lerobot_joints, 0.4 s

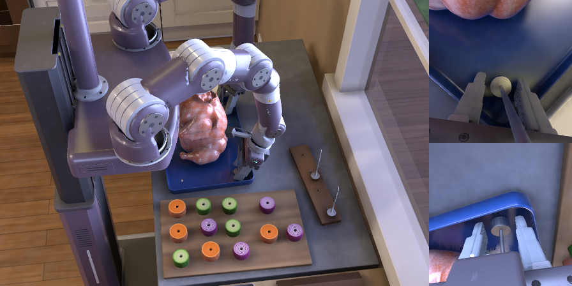R joints -29 76 30 61 24 33 14, 324 13 826, -37 5 -93, -12 -99 0, 40. L joints 24 77 22 80 11 22 1, 312 286 822, -30 -21 -93, -58 82 0, 40. Torso joints 903. Base. Camera 120 -1040 2195, 8 65 -76, 99 -12 0
{"right_j1.pos": -28.8, "right_j2.pos": 75.6, "right_j3.pos": 29.9, "right_j4.pos": 61.3, "right_j5.pos": 23.8, "right_j6.pos": 33.3, "right_j7.pos": 13.7, "right_grip.pos": 42, "left_j1.pos": 24.3, "left_j2.pos": 77.0, "left_j3.pos": 22.2, "left_j4.pos": 79.6, "left_j5.pos": 10.5, "left_j6.pos": 22.3, "left_j7.pos": 0.6, "left_grip.pos": 42, "t1.pos": 902.6, "forward.pos": 0.0, "left.pos": 0.0, "turn_left.pos": 0.0}

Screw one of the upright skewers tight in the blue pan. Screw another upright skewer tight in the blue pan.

{"right_j1.pos": -28.4, "right_j2.pos": 75.3, "right_j3.pos": 30.3, "right_j4.pos": 61.5, "right_j5.pos": 25.4, "right_j6.pos": 33.0, "right_j7.pos": 13.5, "right_grip.pos": 0, "left_j1.pos": 24.0, "left_j2.pos": 77.2, "left_j3.pos": 22.0, "left_j4.pos": 79.4, "left_j5.pos": 9.2, "left_j6.pos": 22.6, "left_j7.pos": 0.5, "left_grip.pos": 0, "t1.pos": 902.6, "forward.pos": 0.0, "left.pos": 0.0, "turn_left.pos": 0.0}
